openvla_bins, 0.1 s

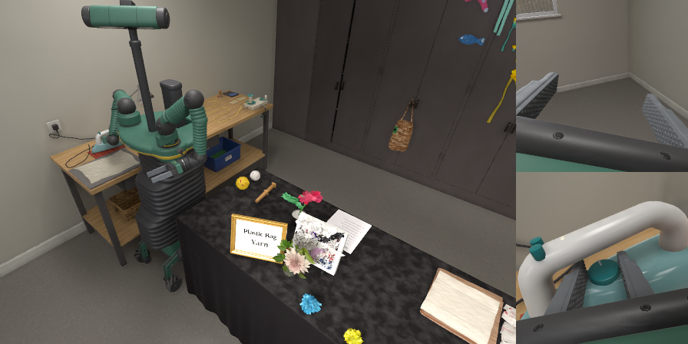R -1139 -269 2324, -53 -20 82, 83 -31 46, 41. L -523 24 1504, -84 39 -38, -49 -22 85, 110. Base. Camera 1266, 1 -82 -57

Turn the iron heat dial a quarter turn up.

128 128 128 128 128 128 124 128 128 128 128 128 128 255 128 128 128
